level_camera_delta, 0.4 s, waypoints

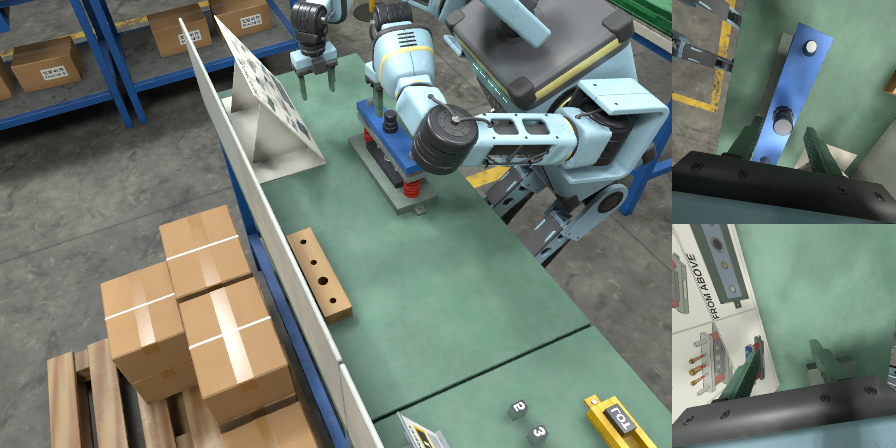R -107 838 1244, 1 100 1, 92 -1 39, 70. L 76 753 1038, 0 100 0, -87 0 -49, 58. Base. Camera 1811, -5 74 67, 100 7 0

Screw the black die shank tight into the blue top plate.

R500499499500500501500 L525450440500500500512 B500500500
